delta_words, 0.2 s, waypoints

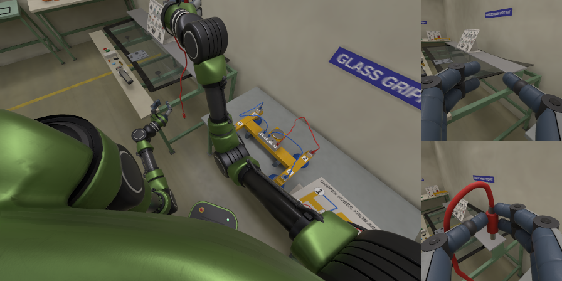R -74 158 561, 4 0 100, 100 0 -4, 8, tips 0 -13 143, 12 11 146, -12 13 146. L -275 600 585, 1 -7 100, 100 4 -1, 28, tips 0 23 146, 12 -22 146, -12 -22 147. Base. Camera 1806, 0 87 49, 100 0 0

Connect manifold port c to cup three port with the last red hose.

R right 1 down 1 tipaway 0 close 8t500518492i500485493m500483493 L right 1 down 1 tipaway 0 open 1t500500500i500500500m500500500 B500500500
